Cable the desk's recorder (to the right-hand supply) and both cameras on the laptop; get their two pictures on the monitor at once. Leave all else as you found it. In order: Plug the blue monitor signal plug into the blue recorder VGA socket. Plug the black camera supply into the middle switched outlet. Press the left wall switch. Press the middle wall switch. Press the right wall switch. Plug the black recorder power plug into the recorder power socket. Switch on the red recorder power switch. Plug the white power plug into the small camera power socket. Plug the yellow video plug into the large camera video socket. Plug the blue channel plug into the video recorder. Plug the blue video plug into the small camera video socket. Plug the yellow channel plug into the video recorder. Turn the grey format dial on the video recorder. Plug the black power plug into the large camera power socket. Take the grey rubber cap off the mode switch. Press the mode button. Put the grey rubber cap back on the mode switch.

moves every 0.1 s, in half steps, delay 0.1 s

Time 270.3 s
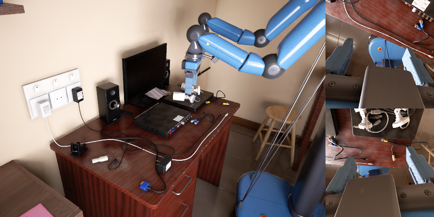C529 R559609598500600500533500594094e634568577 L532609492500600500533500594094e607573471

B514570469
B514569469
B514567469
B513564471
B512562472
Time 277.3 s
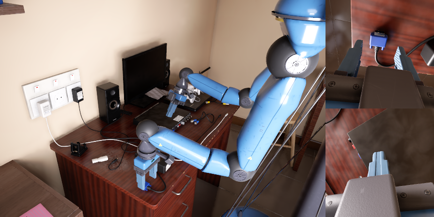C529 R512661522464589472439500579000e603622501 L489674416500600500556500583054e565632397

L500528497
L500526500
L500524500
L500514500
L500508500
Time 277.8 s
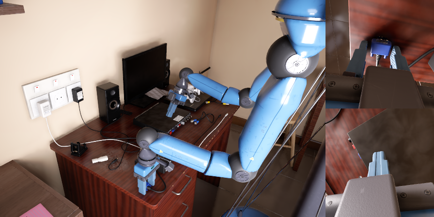C529 R512661522464589472439500579000e603622501 L489680416499600500556500583045e566633396

hold
hold
L500504500
L500500500500498500460
L500500500501498501460
L500500500501500501460
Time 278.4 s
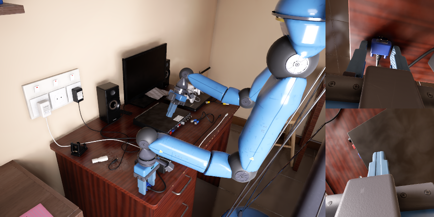C529 R512662522464589472439500579000e603622501 L489680416500600500556500583045e566633396

hold
L500500500500500500463
hold
hold
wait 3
R499498504486500519500 L500468500501500508500
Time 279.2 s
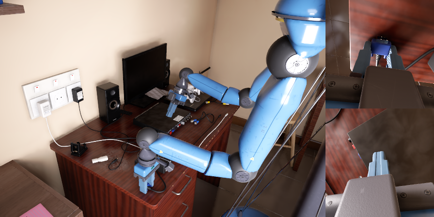C529 R512661522464589472439500579000e603622501 L489680416499600501556500583032e566633396

R498496509471502539500 L497438503502500515500
R501498511467502543500 L494432519505500515500
R501502508472502537500 L489438536505500512500
R499512504484502521500 L482446556505502510500
R500524503 L479454575506502505500
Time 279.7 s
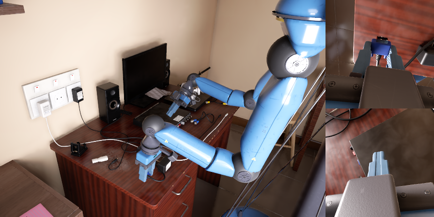C529 R512661524441567455440500580000e611625503 L488666420488599504555504583032e567633396

R499528501499500501500 L482460586506500505500
R500528500 L492466587506500505500
R501520501 L508472587506502502500
R503512500 L520478590507502501500
R501508499 L531486589506500500500
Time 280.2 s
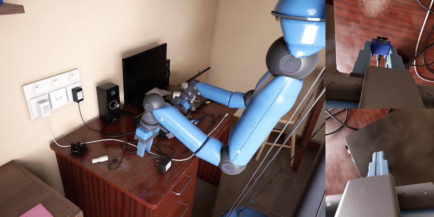C529 R511668524439564454440500580000e611625504 L485656443483598508556503583032e559631404

R501510499 L536492588505500497500
R500514500 L539496588505502497500
R500516500 L542496588504502496500
R503518500 L546498586504500496500
L552502583502500494500
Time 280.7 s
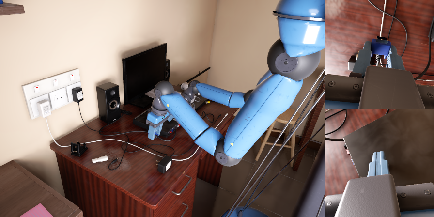C529 R511668524438564454440499580000e611625504 L495653467485598512557498582032e558629412

L558506576501502493500
L564508573500502494500
L569512567498500493500
L570514565498500493500
L570514562498500493500
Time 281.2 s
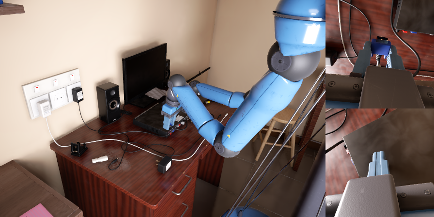C529 R511668525438563454440499580000e611625504 L513655488490599512557496582032e560627420

L567518560495500493500
L555536546494500495500
L539554529494502495500
L519572512494502495500
L504580501494500495500
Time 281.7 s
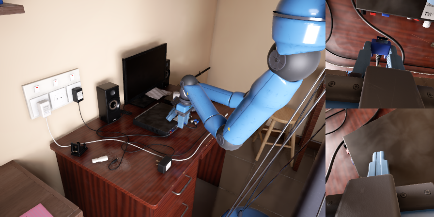C529 R511668525438563454440499580000e611625504 L529663502496600507558497582032e563626427

L490566505494500498500
L481542512494500498500
L481520512494500498500
L486506509497500497500
L492500506499500499500
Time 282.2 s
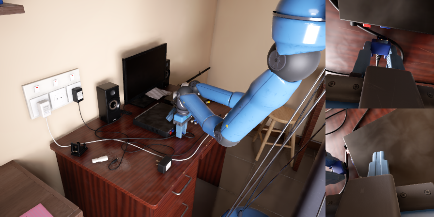C529 R511668525438563454440499580000e611625504 L528678503499600501558500582032e561624431

hold
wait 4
L497502503
hold
hold
hold
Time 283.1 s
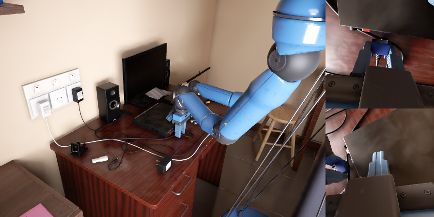C529 R511668525438563454440499580000e611625504 L527678504500600500558500582032e561623432

L497500503
L495500503
L493500505
L493500505
hold
hold
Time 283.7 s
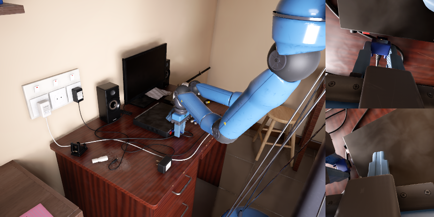C529 R511668525438563454440499580000e611625504 L526678505500600500557500582032e560622433

hold
L496502504
L491502508
hold
L495502503
L495502503
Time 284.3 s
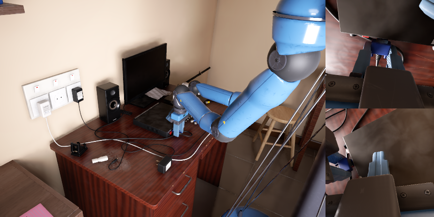C529 R511668525438563454440499580000e611625504 L525678506500600500558500582032e559622434

L493502505
L491502508
L486502509
L484502512
L481502515
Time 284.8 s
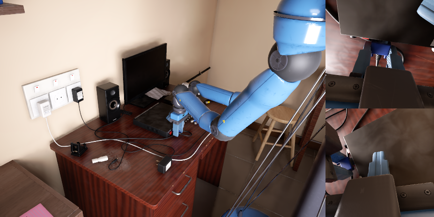C529 R512668524438563454440499580000e611625504 L524678506500600500558500582032e558621435

L478502515
L477502517
hold
L487502512
hold
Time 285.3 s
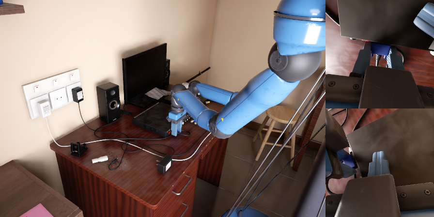C529 R511668524438563454440499580000e611625504 L522678507500600499558501582032e557620437

hold
L498502506
L504502501
L506502500
hold
hold
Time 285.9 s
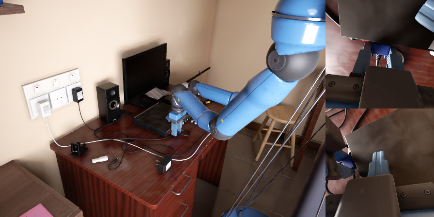C529 R511668525438563454440499580000e611625504 L522678507499600500557500582032e558621435

L501502501499500499510
L499502504499500499509
hold
hold
hold
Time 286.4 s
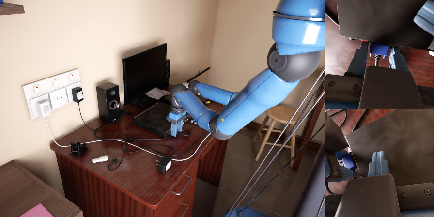C529 R511668525438563454440499580000e611625504 L522678507499600500557501582042e558620436

hold
hold
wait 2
R503498497 L499472501
R503480497 L499446499500500500540
R497462500 L498440487503500503540
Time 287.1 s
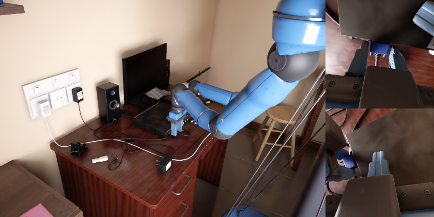C529 R512668524439564454440500580000e611625504 L522675507499600500557500582041e558620436

R500456500 L501448469506500508540
R500454500 L502462440512500516540
R501458499 L502472413516500525539
R501476499 L501478402519500527500
R500494500 L500480401519500527500
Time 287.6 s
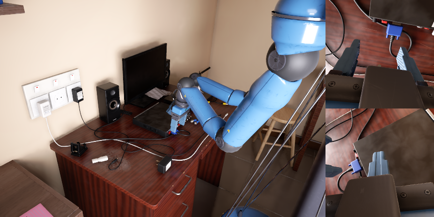C529 R511657525439564454440500580000e611625504 L522663495487599509557500582078e564628422

L497486401517498529500
R500500500 L494492401519498530500
L490500400520500529500
L485506399520500529500
L481514401519498530500
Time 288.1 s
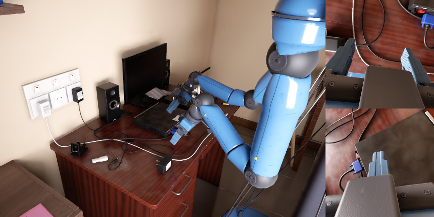C529 R511656525439564454440500580000e611625504 L521659468462589527557500582088e582633388

L480518402519498530500
L480520402520500529500
L483518408519500527500
L489510443511498518500
L496504480
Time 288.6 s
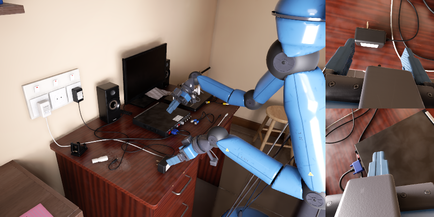C529 R511656524439564454440500580000e611625504 L516663441441569541557499582088e611623365

hold
hold
hold
hold
L503498497
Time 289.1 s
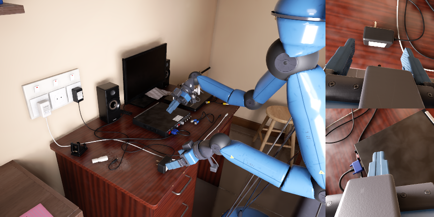C529 R511656525439564454440500580000e611625504 L516664439439567542556500583088e614622365

R501498501 L503498497
hold
hold
hold
L489518506500498500497
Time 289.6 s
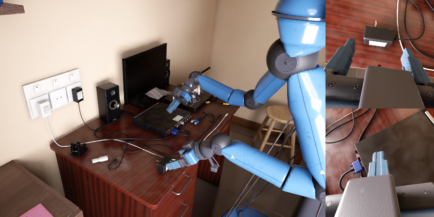C529 R511656525439564454440500580000e611625504 L516664439439567542556500583088e615621365

L478536513500496500497
L475540516499496501500
L475534516500496500500
L477528514
L481522512500500500500
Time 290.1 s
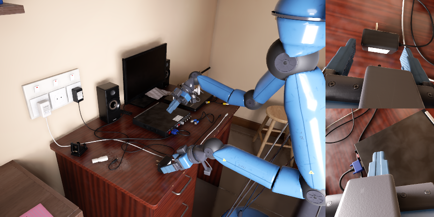C529 R511656525439564454440500580000e611625504 L510672442437567540553500585085e609625368

L489512506
hold
L500500500
L500500500500500500460
L500500500500500500460
L500498500500500500460
hold
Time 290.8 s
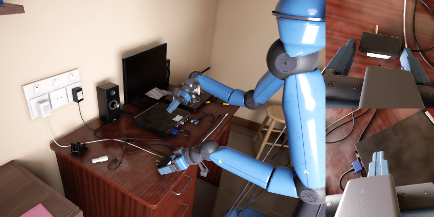C529 R511656525439564454440500580000e611625504 L508675443437567540554500584085e607626371

L500500500500500500460
L500500500500500500490
L500500500500500500490
L500500500500500500490
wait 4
L500472500
L499444501497500500500
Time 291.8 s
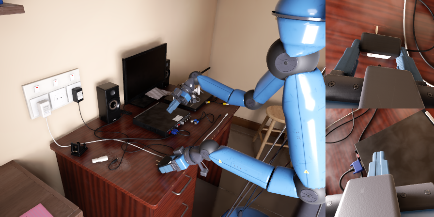C529 R511656525439564454440500580000e611625504 L508675444437567540554500584068e607626371

L489434512489502503500
L477434523478502507500
L466434532468504509500
L458434538461506511500
L454436542460504512500
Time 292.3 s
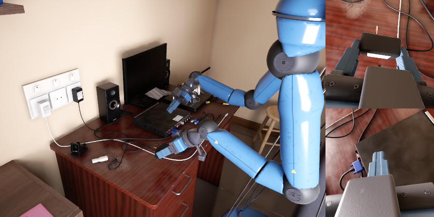C529 R512656525439564454440500580000e611625504 L503658448435570530555516582068e597630375

L456436544461504514500
L456436547461506516500
L456436547461506519500
L453436547462504522500
L453438547463504523500
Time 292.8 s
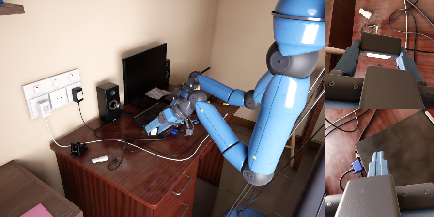C529 R511656525439564454440500580000e611625504 L491640460426567507554553566068e576634396

L450444547464506522500
L445450547464506522500
L439458545466504526500
L435468544469504529500
L427478543472506531500
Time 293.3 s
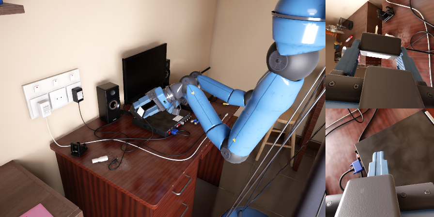C529 R511656525439564454440500580000e611625504 L475626473413548489541582540068e565629417

L422486540474506533500
L419490540474506533500
L419492540472506531500
L420492542472508531500
L426494538473508530500
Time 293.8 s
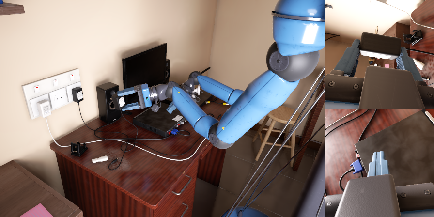C529 R511656525439564454440500580000e611625504 L454621485403516484514598513068e555623428

L458498524484504518500
L486502506
hold
L503498497
R500498497
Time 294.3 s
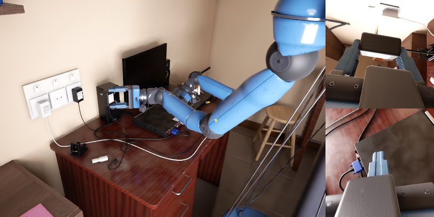C529 R511656525439564454440500580000e611625504 L443621490401500486500600500068e549618434

L498500496 B500500499
R498500496500498500500 L497500492 B500500497
R497500492 L498500487500498500500 B501500496
R494500489500498500500 L499500483 B501500494
R491500486500496500500 L497500479500496503500 B501501492
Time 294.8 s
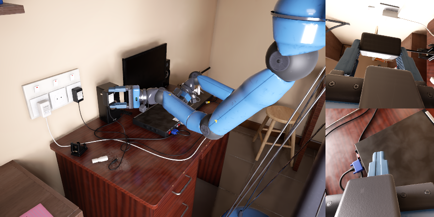C529 R512656524439564454440500580000e611625504 L443621490401500486501600500068e549619434

R490498484 L495498475 B501501491
R490498481502496501500 L493498471500496500500 B502501490
R487498478502494501500 L491498467500494500500 B502501488
R485498477500494500500 L494500464500494500500 B502501486
R485500475500494500500 L493500458500494500500 B502501485
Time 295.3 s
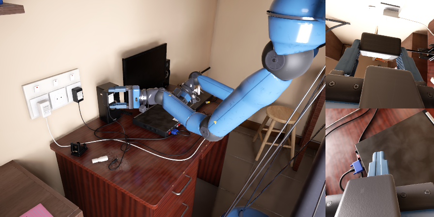C529 R511656524439564454439500580000e611624504 L443620490401500486500600500068e549621433

R484500472500494500500 L492498455500492500500 B503501483
R482498471500494500500 L491498453500492500500 B503501482
R480498470500492500500 L490498450500492500500 B503501481
R480500466500492500500 L490498449500492500500 B503501480
R481500465500492500500 L489500446499492502500 B503501479
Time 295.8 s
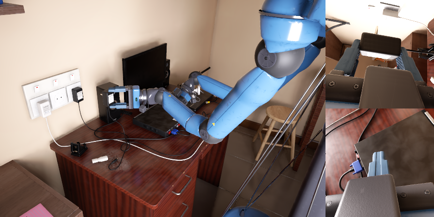C529 R511656524439565454440500580000e611623504 L443621490401500486500600500068e548624433

R479498464500490500500 L488500443501490503500 B503502479
R478498461500490500500 L489498440502490501500 B503502478
R478500460500492500500 L488498440500490500500 B503502477
R476500462500492500500 L488500439500490500500 B504501477
R477498461500490500500 L490498438500490500500 B504501477
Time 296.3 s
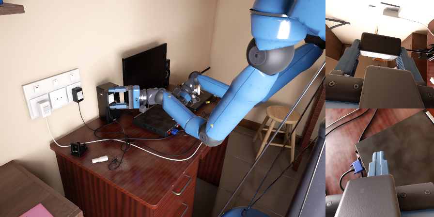C529 R511656524439565454440500580000e612622504 L443621490401500486500600500068e548626433

R476498461499490502500 L489498439500490500500 B504501476
R478500461500492500500 L487498439499490502500 B503502476
R476498459500490500500 L487498437499490502500 B503502477
R475498459500490500500 L489498437500490500500 B504502477
R477498460500492500500 L489500438500490500500 B504502477
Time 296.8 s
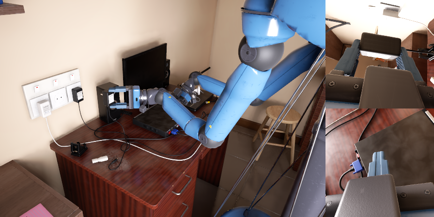C529 R511656524439564454439500580000e612620504 L443621490401500486500600500068e548629434

R479500464500492500500 L488500442500492500500 B503501477
R479500463500490500500 L489498443500492500500 B503501477
R480498464500490500500 L490498444500490500500 B504502478
R479498466500492500500 L491500445500490500500 B503502480
R478500467500492500500 L489500447500492500500 B503501481
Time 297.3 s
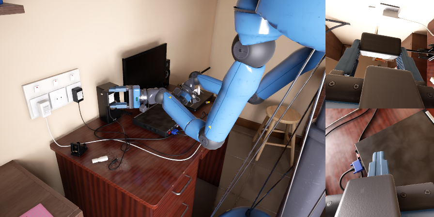C529 R512656525439565454440500580000e612618504 L444621490401500486500600500068e549631434

R481500468500494500500 L490498450499492502500 B503501481
R484498472500494500500 L492498455499492502500 B503501482
R486498472500494500500 L492498458500494500500 B502501484
R485498475499494502500 L493498460500494500500 B502501485
R486500477500494500500 L491498464502494501500 B502501486
